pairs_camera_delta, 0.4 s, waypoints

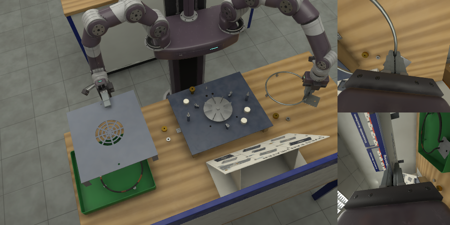R -266 -29 1275, 33 77 -55, 9 55 83, 8. L 646 -95 1348, 8 51 86, 98 9 -15, 7. Base. Camera 1277, -7 -51 -86

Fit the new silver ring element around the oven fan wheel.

R: position x=+0 y=-1 z=-2 rotation rx=-1.6 ry=+0.3 rz=-0.1 grip=-8 | L: position x=-53 y=-28 z=-42 rotation rx=-1.8 ry=-11.4 rz=-18.7 grip=-7 | base forward=+0 left=+0 turn_left=+0.0
